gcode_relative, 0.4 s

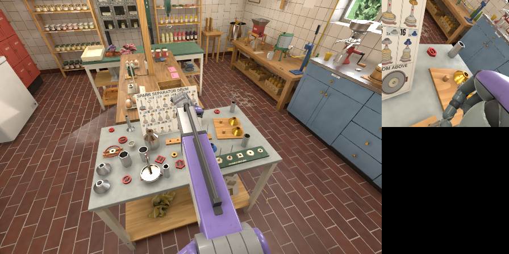R 660 -347 183, 0 0 -100, 18 -98 0, 0, tips 17 39 103, 20 54 103, 6 32 73, -8 29 66, -17 31 58. Base. Camera 25 122 833, 61 -43 -67, -57 -82 0

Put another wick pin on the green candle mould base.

G91 G1 X-58.0 Y-30.5 Z39.2 A0.2 B0.2 C12.9 S0.1
